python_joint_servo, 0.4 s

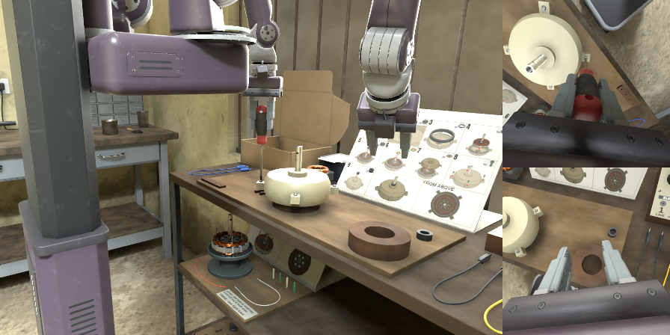R joints 40 34 35 117 120 43 -9, 387 -293 221, 59 28 -76, 45 -89 2, 46. L joints -23 22 39 104 -1 15 64, 351 62 228, 0 0 -100, -64 77 0, 31. Torso joints 886. Base. Camera -242 -705 352, 57 78 -24, 81 -59 1
right.servo_j([0.701, 0.601, 0.609, 2.034, 2.096, 0.754, -0.163])
right.gripper.move(0.046)
left.servo_j([-0.410, 0.381, 0.682, 1.818, -0.010, 0.263, 1.110])
left.gripper.move(0.031)
torso.move(0.886)
base.move(0.000, 0.000, 0.000)

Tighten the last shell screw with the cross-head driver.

right.servo_j([0.700, 0.600, 0.608, 2.035, 2.095, 0.753, -0.161])
left.servo_j([-0.404, 0.390, 0.680, 1.826, -0.028, 0.243, 0.146])
left.gripper.move(0.022)
